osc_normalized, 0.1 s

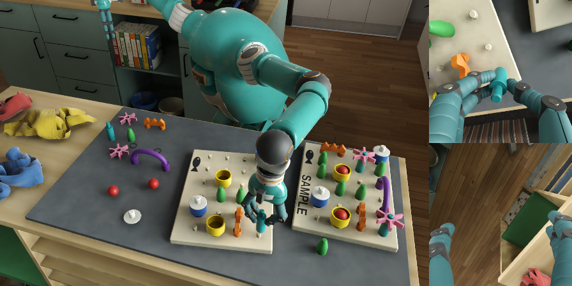R 364 -377 1057, 0 1 -100, 32 95 1, 126, tips 0 -75 146, 12 74 147, -12 74 147. L 420 672 951, 1 -4 -100, -37 93 -4, 13, tips 0 15 144, 12 -15 146, -12 -15 146. Base. Camera 820 1061 1661, -43 -63 -65, -82 57 -2

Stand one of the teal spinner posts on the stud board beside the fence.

[0.000, 0.000, 0.000, 0.000, 0.000, 0.000, -1.00, 0.000, 0.000, 0.000, 0.000, 0.000, 0.000, 0.000, 0.000, 0.000, 0.008, 0.002, -0.007, -0.004, -0.006, 0.000, 1.00, 0.000, 0.000, 0.000, 0.000, 0.000, 0.000, 0.000, 0.000, 0.000, 0.000, 0.000, 0.000]
